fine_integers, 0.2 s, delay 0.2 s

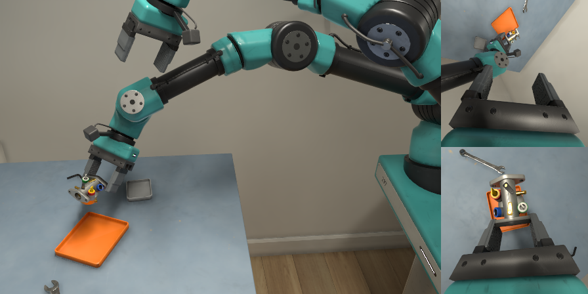R 891 -31 125, 44 55 -71, 86 -48 16, 54. L 770 -26 429, 45 13 -88, 80 39 46, 75. Camera 675 836 813, -6 -82 -57, -100 6 1
89058,-3061,12472,-22818,-14408,-10471,5376,76965,-2623,42908,14961,23332,5191,7536

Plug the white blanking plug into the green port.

90078,-498,6208,-23633,-13315,-8221,4382,76960,-2615,42906,14962,23332,5186,7536
